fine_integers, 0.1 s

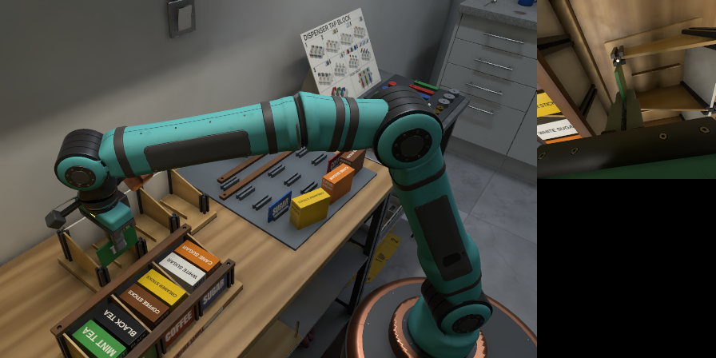R 633 577 106, 0 -10 -99, 100 5 -1, 3. Camera 20 881 780, 48 -62 -62, -77 -64 5
63254,57711,10627,21132,22259,-1142,309

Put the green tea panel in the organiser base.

63269,57675,9929,21349,22474,-669,9
